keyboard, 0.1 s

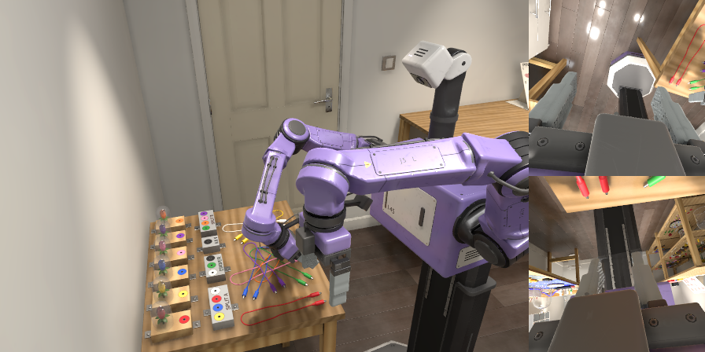R 87 732 864, 64 74 21, -31 0 95, 36. L 78 500 534, 0 100 0, -36 0 93, 94. Base. Camera 882, -3 47 88, 100 6 0

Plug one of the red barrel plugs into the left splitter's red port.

R> d2 f18 s6 i1 l3
